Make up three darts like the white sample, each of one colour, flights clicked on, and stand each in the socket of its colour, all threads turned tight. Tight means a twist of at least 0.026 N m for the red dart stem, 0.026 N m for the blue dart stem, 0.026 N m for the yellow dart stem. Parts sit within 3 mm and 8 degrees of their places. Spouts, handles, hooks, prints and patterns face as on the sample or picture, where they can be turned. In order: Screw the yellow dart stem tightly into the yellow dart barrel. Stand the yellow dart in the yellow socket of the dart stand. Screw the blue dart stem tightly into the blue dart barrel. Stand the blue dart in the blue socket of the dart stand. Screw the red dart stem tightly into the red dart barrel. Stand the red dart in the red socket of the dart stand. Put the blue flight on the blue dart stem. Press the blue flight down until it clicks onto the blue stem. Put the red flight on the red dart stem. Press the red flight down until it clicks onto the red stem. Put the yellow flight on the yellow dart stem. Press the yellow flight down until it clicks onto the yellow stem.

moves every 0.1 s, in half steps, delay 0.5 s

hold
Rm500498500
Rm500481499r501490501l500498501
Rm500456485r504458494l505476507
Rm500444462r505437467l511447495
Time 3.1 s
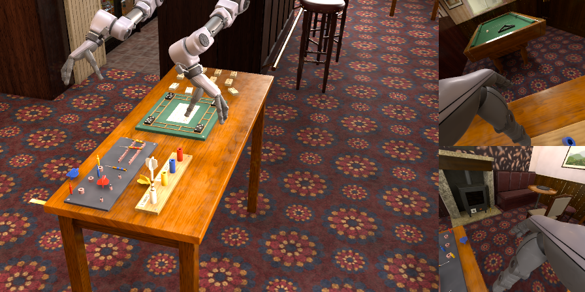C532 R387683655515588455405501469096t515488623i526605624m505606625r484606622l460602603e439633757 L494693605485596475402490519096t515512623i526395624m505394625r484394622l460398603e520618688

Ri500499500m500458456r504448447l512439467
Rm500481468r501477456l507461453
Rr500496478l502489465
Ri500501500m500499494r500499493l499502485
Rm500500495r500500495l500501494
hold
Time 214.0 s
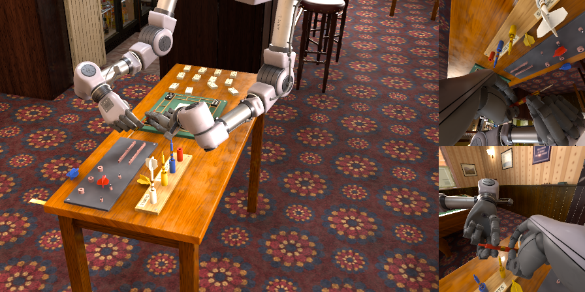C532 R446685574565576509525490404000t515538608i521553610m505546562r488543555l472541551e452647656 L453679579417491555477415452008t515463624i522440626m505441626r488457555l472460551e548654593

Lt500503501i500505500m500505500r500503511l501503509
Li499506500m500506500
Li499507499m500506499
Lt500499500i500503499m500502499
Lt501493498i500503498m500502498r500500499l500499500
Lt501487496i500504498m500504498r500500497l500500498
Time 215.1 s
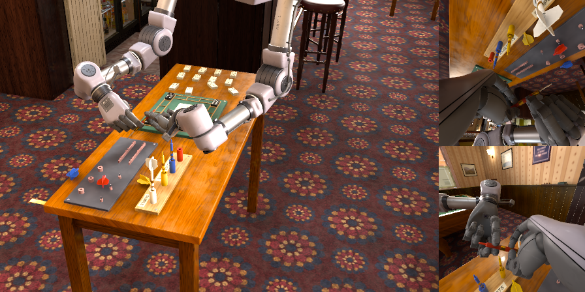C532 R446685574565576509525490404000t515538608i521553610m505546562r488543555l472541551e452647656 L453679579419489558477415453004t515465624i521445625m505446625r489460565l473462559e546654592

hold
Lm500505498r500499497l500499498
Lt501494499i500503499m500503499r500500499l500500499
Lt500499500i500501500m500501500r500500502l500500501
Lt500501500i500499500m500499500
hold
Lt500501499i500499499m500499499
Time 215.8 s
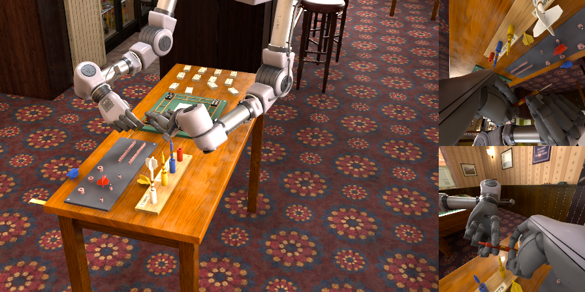C532 R446685574565576509525490404000t515538608i521553610m505546562r488543555l472541551e452647656 L453679579419489558477415453003t515463624i521445625m505446625r489460559l473462554e546654592

Li500499500m500499500
Lt500501500i500498500m500498500
Lm500499500
Li500498500m500497500r500500501l500500501
Li500498500r500500503l500500503
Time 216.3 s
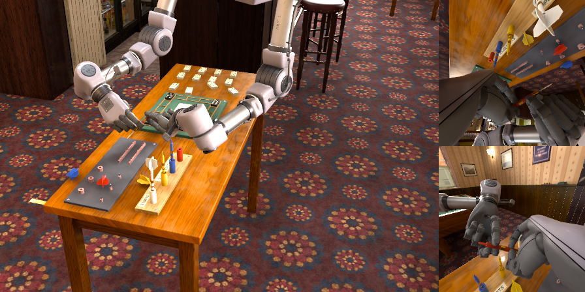C532 R446685574565576509525490404000t515538608i521553610m505546562r488543555l472541551e452647656 L453679579419489558477415453006t515465624i521444626m505445625r489460561l473462555e546654592

Lr500500504l500500503
Ll500500503
Lr500500502
L502500499503502501500
L501498497504506499500r500500501
L501498497504506499500
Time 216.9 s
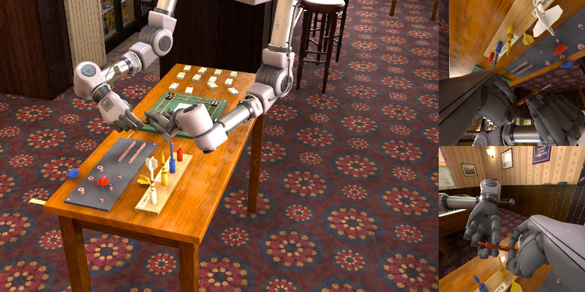C532 R446685574565576509525490404000t515538608i521553610m505546562r488543555l472541551e452647656 L453679579419489558477415453010t514466624i521441625m505442625r489460562l473462556e546654592

hold
hold
hold
hold
Lt501497500i500504500m500503500
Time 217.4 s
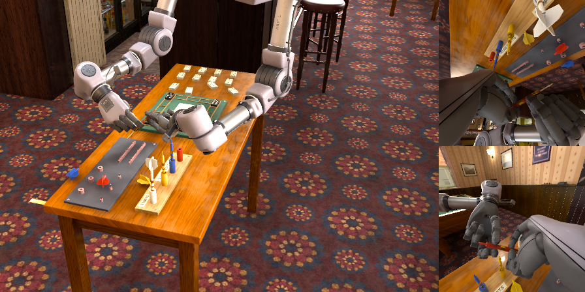C532 R446685574565576509525490404000t515538608i521553610m505546562r488543555l472541551e452647656 L453679579420488559476416452011t514466624i522440625m505441625r489460565l473462559e546653591

Lt501496500i500505500m500505500
Li499506500
Lm500505500
Lt500496499i500503499m500501499
Lt501491497i500504498m500503498r500500498l500500498
Lt501486495i500506497m500504497r500500497
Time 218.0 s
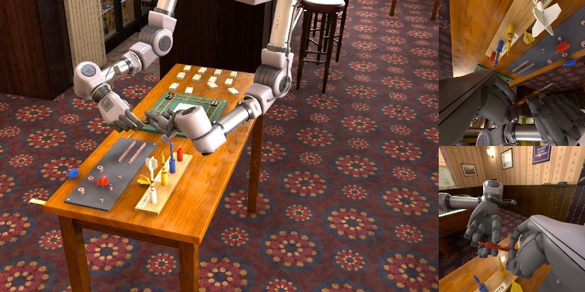C532 R446685574565576509525490404000t515538608i521553610m505546562r488543555l472541551e452647656 L453679578421488560476416451010t515466624i521441625m505441625r489460566l473462559e545653590

Lt501488496m500505497l500500497
Lt501488496i499507497m500506497r500500497
Lr500500497l500500498
Ll500500498
Lr500500497l500500498
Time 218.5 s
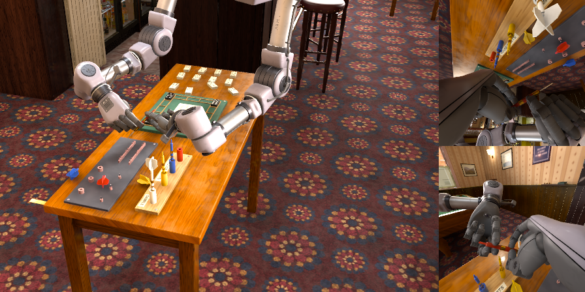C532 R446685574565576509525490404000t515538608i521553610m505546562r488543555l472541551e452647656 L453679578421488560476416451004t515464624i521445626m505445625r489460565l473462559e545653590

hold
Rt504511494i499489492 Lr500499497l500499498
Rt501500500i500499500
Rt500499500i500501500
Lr500499499l500499498
Rt500500499i500501499
Rt500499499
Rt500495500i500505500m500500501r500500501
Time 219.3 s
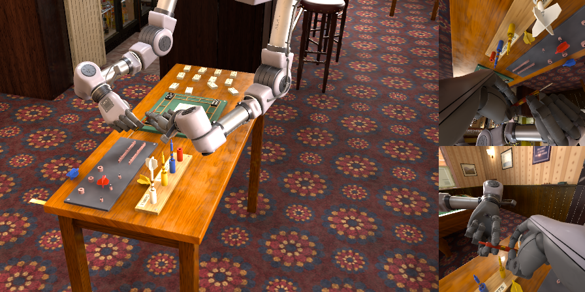C532 R446685574565576509525490404000t515538608i521553610m505546562r488543555l472541551e452647656 L453679579421488560476416451003t515463624i521445625m505445625r488459558l473462554e545653590

Rt501490500i501511499m500499505r500498505l500498504
Rt501492500i501509500m500498507r500499505l500499504
Rt500496500m500498507r500499505l500499504
Rt500501500i500501500m500499507r500499505l500499504
Ri500499500r500499505l500498504
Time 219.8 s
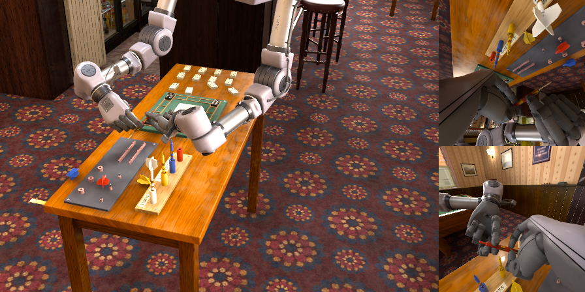C532 R446685574565576509525490404000t515536608i522555610m505546562r488543555l472541551e452647656 L453679578421488560476416451003t515463624i521445625m505445625r488458556l472461551e545653590

Rt500501500r500499504 L500502500
Rl500499502 L503506501
Rm500500501 L510512501
L516518502
L523524506503498498500
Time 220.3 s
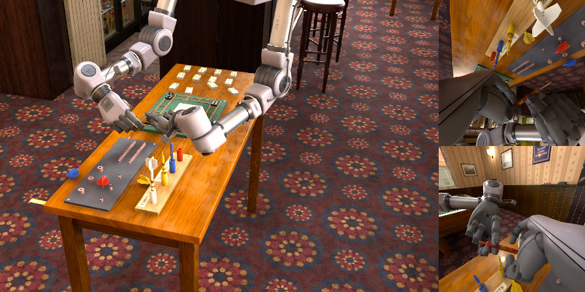C532 R446685574565576509525490404011t515528608i522565610m505543571r488541562l473539556e452647656 L453679578421488560476416451003t515463624i521445625m505445625r488458556l472461551e545653590

L529530512506498494500
L530530521513496487500
L531528532525490479500
L529524541532488472500
L530520545535488470500
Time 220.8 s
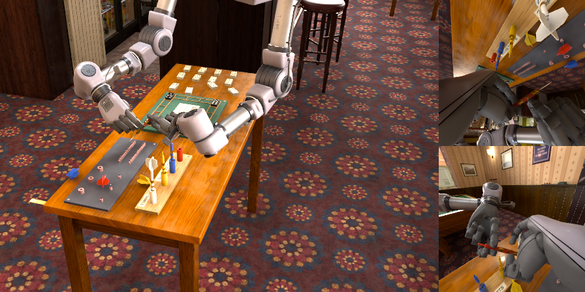C532 R446685574565576509525490404010t515529609i522564610m505543574r489540566l473537559e452647656 L454681579421488560476416451003t515463624i521445625m505445625r488458556l472461551e546653590

L528516546537488466500
L526516547537488466500
L526516547537490466500
L526516547537490466500
L525516546537492466500
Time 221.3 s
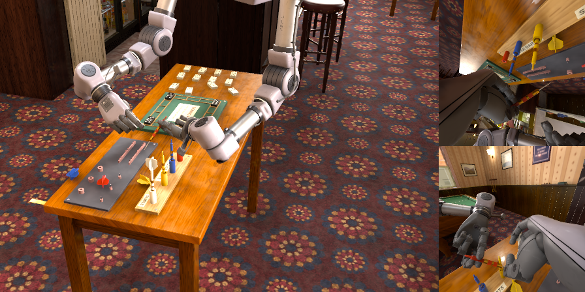C532 R446685574565576509525490404010t515529608i522564610m505543574r489540566l473537559e452647656 L463689585416491553468430436003t515463624i521445625m505445625r488458556l472461551e553655596

L523516542534494468500
L518512534527494472500
L514508524521496481500
L509504513512498490500
L503502505
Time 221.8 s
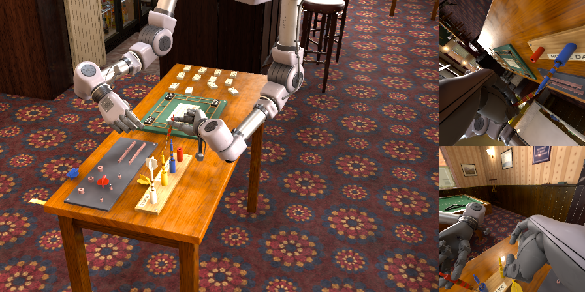C532 R446685574565576509525490404010t515529608i522564610m505543574r489540566l473537559e452647656 L470694597409502542459469414003t515463624i521445625m505445625r488458556l472461551e558656605

hold
hold
hold
hold
L501500497
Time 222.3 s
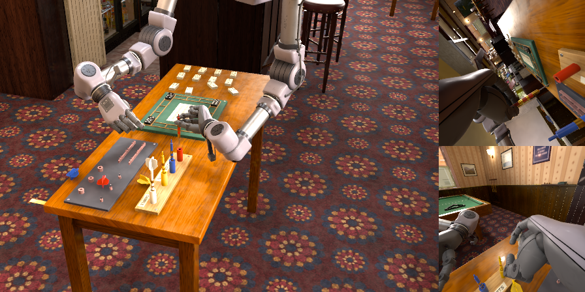C532 R446685574565576509525490404010t515529608i522564610m505543574r489540566l473537559e452647656 L474697605409513539460498408003t515463624i521445625m505445625r488458556l472461551e560655611

hold
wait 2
L500502500
L500506500498500501500
L500508500
L500508500498500501500
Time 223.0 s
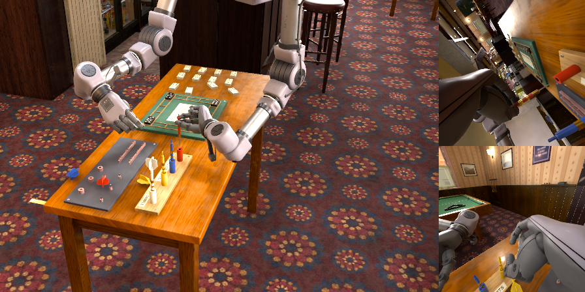C532 R446685574565576509525490404010t515529608i522564610m505543574r489540566l473537559e452647656 L474697605409513539460499408003t515463624i521445625m505445625r488458556l472461551e560655611

L500508500498500501500
L500514500t502488496m500505498r500499499l500499500
L500524500
L500532500
L500532500
L500532500
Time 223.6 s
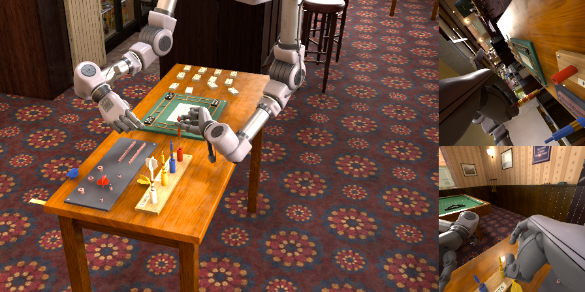C532 R446685574565576509525490404010t515529608i522564610m505543574r489540566l473537559e452647656 L474699605409512539460497408003t515463624i521445625m505445625r488458556l472461551e559655610

L500526500
L500520500
L500516500
L500514500
L500510500
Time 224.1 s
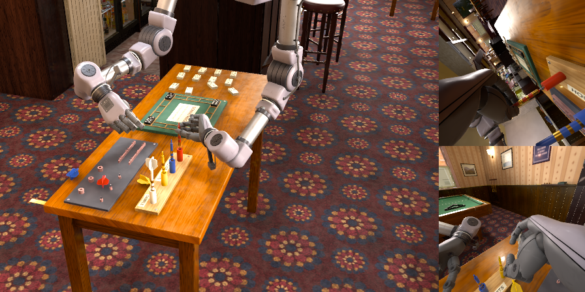C532 R446685574565576509525490404010t515529608i522564610m505543574r489540566l473537559e452647656 L474706605409512539460497408003t515463624i521445625m505445625r488457556l472460551e557656608

L499508498
hold
hold
hold
hold
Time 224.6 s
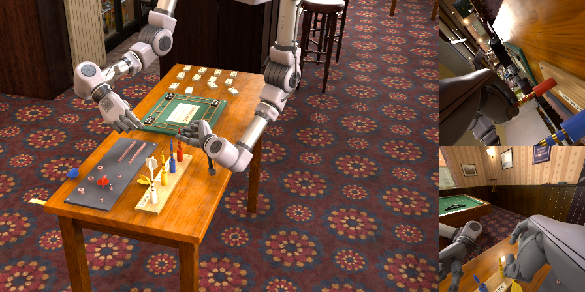C532 R446685574565576509525490404010t515529608i522564610m505543574r489540566l473537559e452647656 L474711605409512539460497408003t515463624i521445625m505445625r488457556l472460551e555656605

hold
Lt501494498i500504499m500502499
Lt501500500i500501500m500501500
Lt500501500i500499500m500499500
hold
Lt500501500i500499500m500499500
Li500499500m500498500
Lt500502500i500497500m500497500
Li500498500m500498500
Li500497500m500497500r500501503l500501502
Lr500501505l500501504
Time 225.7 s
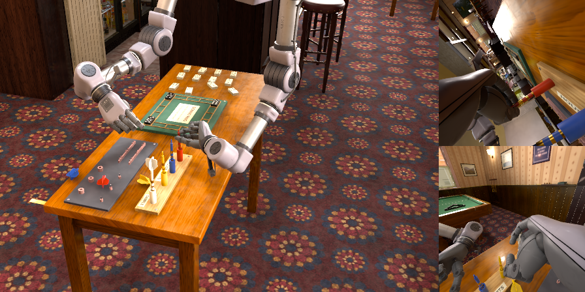C532 R446685574565576509525490404010t515529608i522564610m505543574r489540566l473537559e452647656 L474711605409512539460497408007t515465624i521443626m505444625r488457556l472460551e554656605

Lr500501505l500501504
Lr500501505l500501505
Lr500501505l500501504
Lr500501504l500501504
Lr500501503l500501502
L504498499
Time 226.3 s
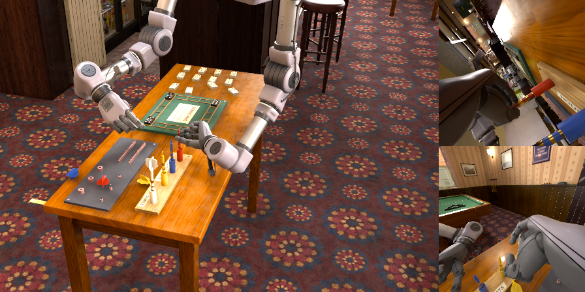C532 R446685574565576509525490404010t515529608i522564610m505543574r489540566l473537559e452647656 L474712605409512539460497408012t515467624i522440625m505440625r488458559l472461554e554656605

L508496497
L516488495
L522476490
L526464485502498499500
L526454481506492494500
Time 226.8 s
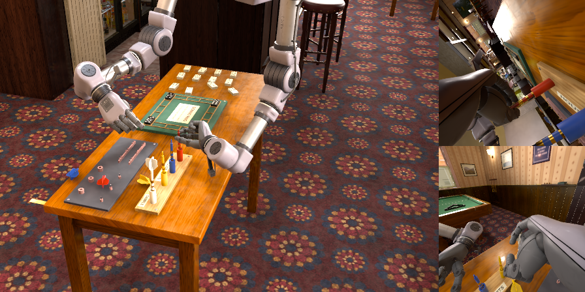C532 R446685574565576509525490404010t515529608i522564610m505543574r489540566l473537559e452647656 L474711605409512539460497408012t515467624i522439625m505440625r489460565l473462559e554656605

L526454471511482488500
L529462460518472483500
L532472450523466480500
L533476445525462476500
L534478442526458474500
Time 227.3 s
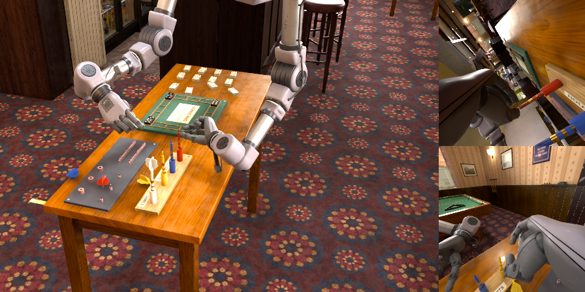C532 R446685574565576509525490404010t515529608i522564610m505543574r489540566l473537559e452647656 L479705602409513538461498408012t515467624i522439625m505440625r489460566l473462559e560655606

L535480441526458474500
L534480439524458475500
L533480440524458475500
L531480441525458476500
L531480441526456474500
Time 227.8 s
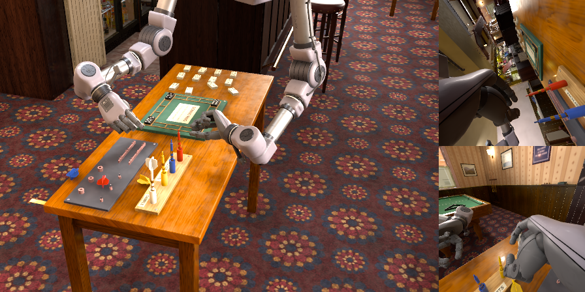C532 R446685574565576509525490404010t515529608i522564610m505543574r489540566l473537559e452647656 L487697589405527515490520403013t515467624i522439625m505440625r489460566l473462559e575653608

L530480440524458475500
L530480440524458475500
L530480437526458474500
L530480437526458474500
L529480438523458473500
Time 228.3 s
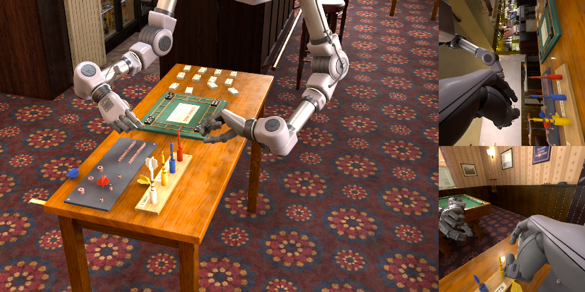C532 R446685574565576509525490404010t515529609i522564610m505543574r489540566l473537559e452647656 L495693574412547491529538412013t515467624i522439625m505440625r489460566l473462559e592647608

L530480437523458473500
L529480438521460474500
L525482440522462476500
L519486452518468481500
L514490467513476487500
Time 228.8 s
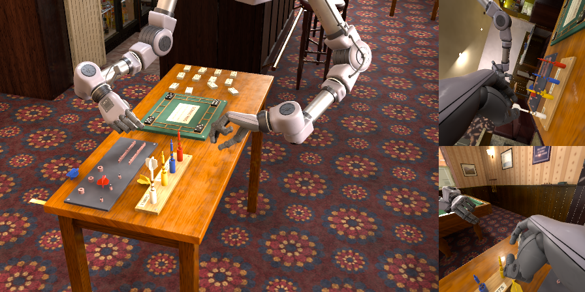C532 R446685574565576509525490404010t515529608i522564610m505543574r489540566l473537559e452647656 L504688557433570476568544441013t515467624i522439625m505440625r489460566l473462559e606638602

L510494482507486493500
L504498492
hold
hold
B502499503
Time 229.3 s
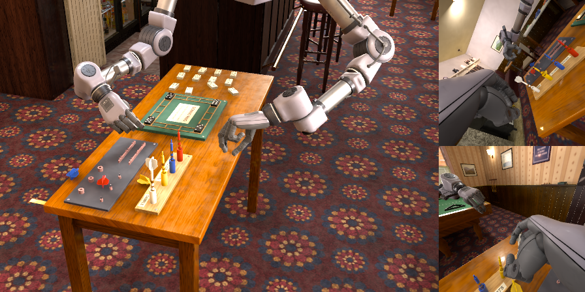C532 R446685573565576509525490404010t515529608i522564610m505543574r489540566l473537559e452647656 L513684541463589474592533480013t515467624i522439625m505440625r489460566l473462559e616626587

B507497512
B514493525
B522490539
R497498499 B528487551
B534485562
B538484569
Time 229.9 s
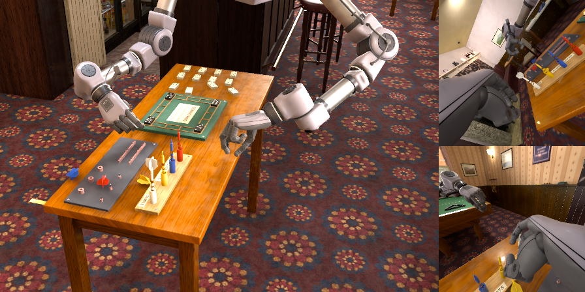C532 R446685574565576509525490404010t515529608i522564610m505543574r489540566l473537559e452647656 L514683539466590474594531484013t515467624i522439625m505440625r489460566l473462559e617623584

B540483573
B542483576
B542483575
B540483571
B536484566
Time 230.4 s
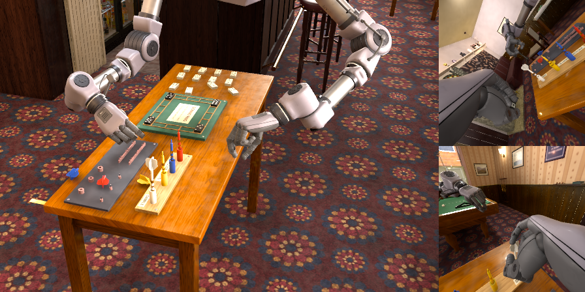C532 R447685558563576519540490409010t515529609i522564610m505543574r489540566l473537559e440647640 L519683534470590469595531499013t515467624i522439625m505440625r489460566l473462559e615623594

B532487559
B526489549
B521491539
B514493525
B506497511
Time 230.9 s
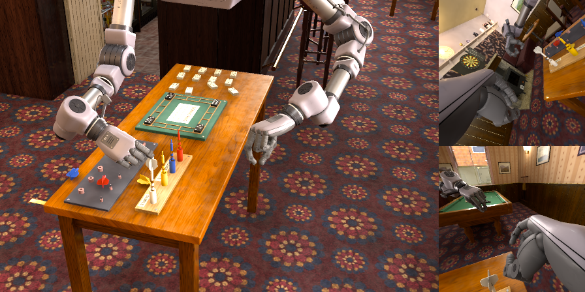C532 R455685530555576536563490423010t515529609i522564610m505543574r489540566l473537559e425647606 L531683527479590462592531525013t515467624i522439625m505440625r489460566l473462559e606623611

hold
hold
hold
hold
hold
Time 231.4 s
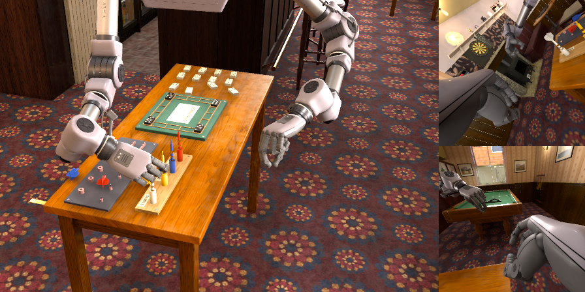C532 R464685514548576544575490435010t515529608i522564610m505543574r489540566l473537559e422647585 L539683524486590459586531540013t515467624i522439625m505440625r489460566l473462559e599623620

R489504509498500501500t500499500i500501500
R475510521494500502500t500495500i500505500
R459520539489500502500t500492500i501508500
R443528552488500503500t500490500i501510500
R429534563484500505500t500490501i501510501
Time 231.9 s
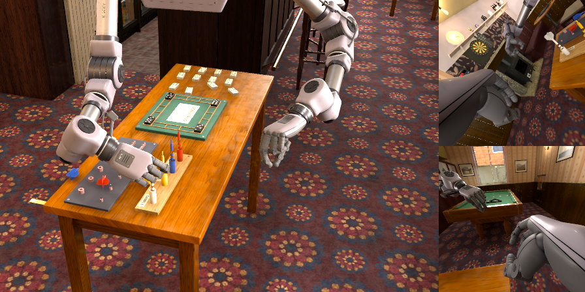C532 R464685514548576544576490435010t515529608i522564610m505543574r489540566l473537559e422647585 L539683525486590459586531541013t515467624i522439625m505440625r489460566l473462559e599623621

R424536567482500505500
R424536569483500504500
R425536568483500504500t500499500i500501500
R426536566482500505500
R424536569483500507500
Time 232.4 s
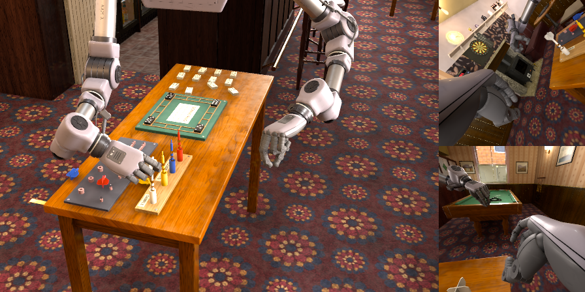C532 R456689521547579539576487436021t515522608i523571610m505543574r489540566l473537559e417650594 L539683525486590459586531541013t515467624i522439625m505440625r489460566l473462559e599623620

R425536568484500505500
R425536568483500504500
R425536568482500505500
R425536568483500507500
R426536566484500505500
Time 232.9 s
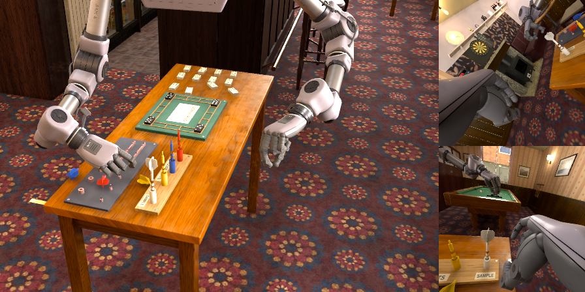C532 R435699539543587525576480438031t515515609i524578610m505543574r489540566l473537559e403653616 L539683525486590459586531540013t515467624i522439625m505440625r489460566l473462559e599623620

R424538567483500504500
R425538568482500505500
R425538568483500507500
R431538562484500505500
R438540555484500505500
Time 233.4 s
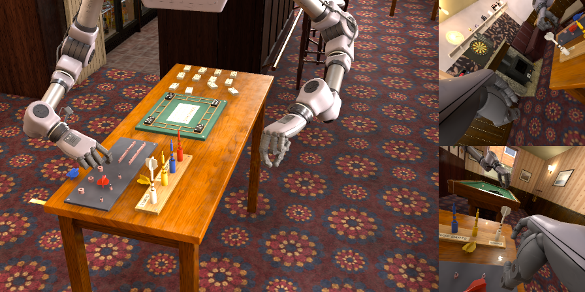C532 R415708557538592510577474442031t515515609i524578610m505543574r489540566l473537559e389648636 L539683525486590459586531540013t515467624i522439625m505440625r489460566l473462559e599623620

R455544541489500505500
R473544525495500503500
R489536509
R497526502498500501500
R500512500
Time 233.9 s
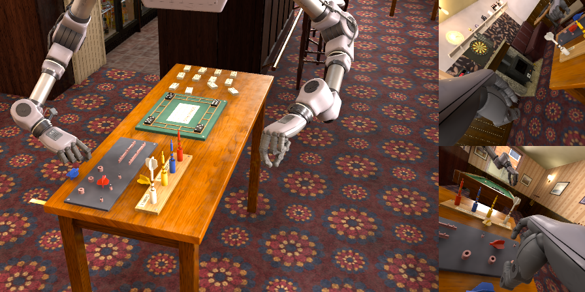C532 R396717572535594497578469446031t515515609i524578610m505543574r489540566l473537559e381640647 L539683525486590459586531541013t515467624i522439625m505440625r489460566l473462559e599623620

R502504499
hold
hold
R500504500
R500512500
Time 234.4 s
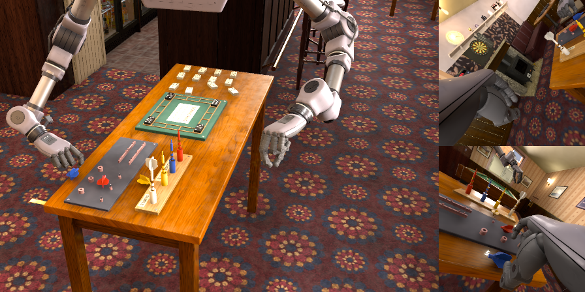C532 R388728580533594490579467448031t515515609i524578610m505543574r489540566l473537559e382642645 L539683525486590459586531541013t515467624i522439625m505440625r489460566l473462559e599623621

R500520500
R500524500
R500524500
R500522500
R500516500
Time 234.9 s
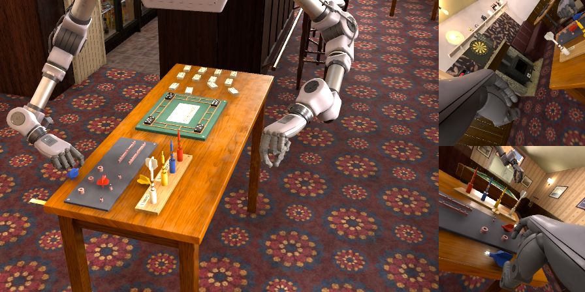C532 R388729580533594489579467448031t515515609i524578610m505543574r489540566l473537559e383642644 L539683525486590459586531541013t515467624i522439625m505440625r489460566l473462559e599623621

R500510500
R500504500
hold
hold
Rt500503499i500497499
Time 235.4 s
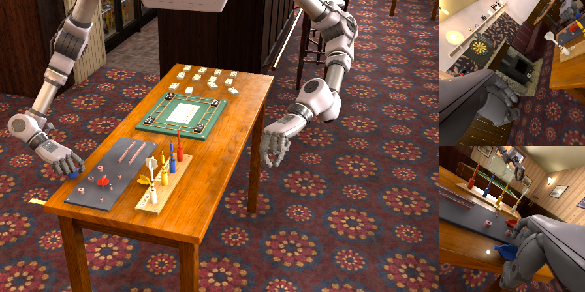C532 R388735580533594489579467448031t515515609i524578610m505543574r489540566l473537559e384645639 L539683525486590459586531541013t515467624i522439625m505440625r489460566l473462559e599623621

Rt500504499i499495499
Rt500504499
Rt500504500i499495500
Rt500505500i499495500
Ri499495500
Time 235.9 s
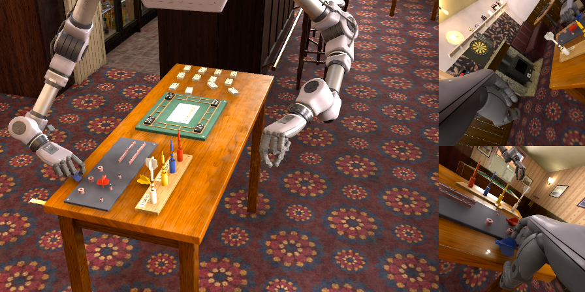C532 R388736580533594489579467448030t515515609i524578610m505543574r489540566l473537559e385645638 L539683525486590459586531541013t515467624i522439625m505440625r489460566l473462559e599623621

Rt500503500i499495500
Rt500502500i499495500
Rt500502500i500495500
Rt500502500i500495500
Rt500503500i500495500
